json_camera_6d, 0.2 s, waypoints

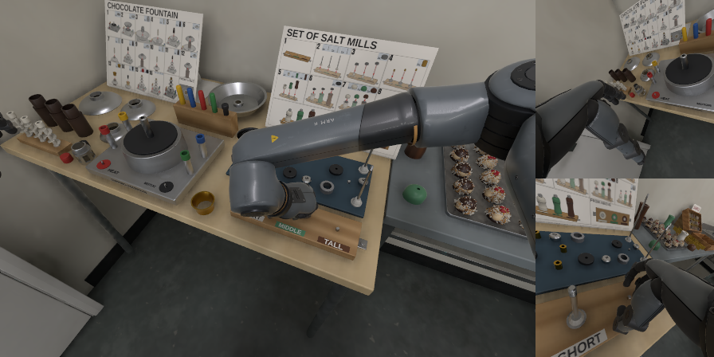R 48 71 589, -12 48 87, 93 -25 26, 22, tips 18 19 108, 26 73 109, 6 43 75, -13 40 66. L -452 -49 421, -1 65 76, 47 67 -57, 96, tips 17 13 122, 29 -106 123, 6 -107 125, -18 -107 121. Base. Head 0 49. Camera 1391, 0 -66 -75
{"right": {"position": [0.048, 0.071, 0.589], "rotation": [-0.339, -0.844, 0.415, 0.933, -0.247, 0.261], "gripper": 0.022, "thumb": [0.018, 0.019, 0.108], "index": [0.026, 0.073, 0.109], "middle": [0.006, 0.043, 0.075], "ring": [-0.013, 0.040, 0.066]}, "left": {"position": [-0.452, -0.049, 0.421], "rotation": [0.880, -0.354, 0.317, 0.475, 0.669, -0.572], "gripper": 0.096, "thumb": [0.017, 0.013, 0.122], "index": [0.029, -0.106, 0.123], "middle": [0.006, -0.107, 0.125], "ring": [-0.018, -0.107, 0.121]}, "base": [0.000, 0.000, 0.000], "head": [0.000, 0.851]}

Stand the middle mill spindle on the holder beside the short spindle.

{"right": {"position": [0.101, 0.069, 0.585], "rotation": [-0.295, -0.876, 0.383, 0.947, -0.216, 0.236], "gripper": 0.023, "thumb": [0.018, 0.019, 0.108], "index": [0.026, 0.074, 0.109], "middle": [0.006, 0.043, 0.075], "ring": [-0.013, 0.040, 0.066]}, "left": {"position": [-0.452, -0.050, 0.420], "rotation": [0.880, -0.353, 0.318, 0.475, 0.670, -0.570], "gripper": 0.096, "thumb": [0.017, 0.013, 0.122], "index": [0.029, -0.106, 0.123], "middle": [0.006, -0.107, 0.125], "ring": [-0.018, -0.107, 0.121]}, "base": [0.000, 0.000, 0.000], "head": [-0.001, 0.851]}
